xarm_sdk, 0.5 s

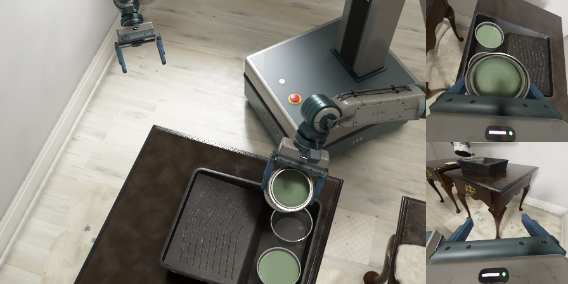R 673 -79 604, 17 92 -35, 99 -14 9, 110. L 543 531 713, 51 30 -81, 72 -67 20, 106. Camera 922 997 1891, -20 -48 -85, -89 45 -4
right.set_servo_cartesian([672.8, -79.1, 604.2, 165.9, -68.6, 94.8])
right.set_gripper_position(850)
left.set_servo_cartesian([543.1, 531.1, 712.6, 166.2, -33.8, 54.9])
left.set_gripper_position(816)

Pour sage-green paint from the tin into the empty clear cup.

right.set_servo_cartesian([672.5, -79.4, 604.5, 165.7, -68.7, 95.0])
left.set_servo_cartesian([542.4, 528.9, 718.8, 161.8, -22.0, 57.0])
left.set_gripper_position(695)
